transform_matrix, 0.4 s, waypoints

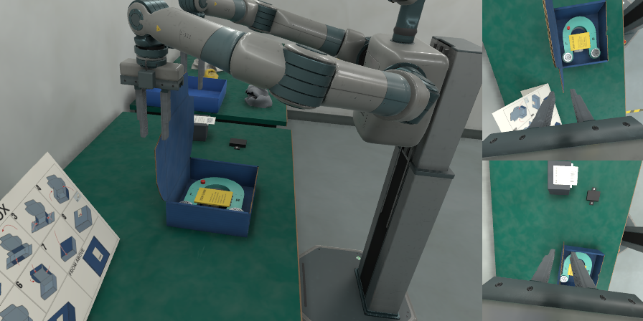R 683 25 327, 0 0 -100, -100 3 0, 40. L 692 406 326, 0 0 -100, -100 3 0, 40. Base. Camera 435 1194 715, 5 -87 -48, -99 -10 8
right matrix: -0.032 -1.000 0.000 0.683 -1.000 0.032 0.000 0.025 0.000 0.000 -1.000 0.327; gripper: 0.040
left matrix: -0.027 -1.000 0.001 0.692 -1.000 0.027 -0.005 0.406 0.005 -0.001 -1.000 0.326; gripper: 0.040
base: 0.000 0.000 0.000

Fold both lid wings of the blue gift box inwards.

right matrix: -0.030 -1.000 0.000 0.682 -1.000 0.030 -0.001 0.027 0.001 0.000 -1.000 0.281
left matrix: -0.027 -1.000 -0.002 0.694 -1.000 0.027 0.003 0.406 -0.003 0.002 -1.000 0.280
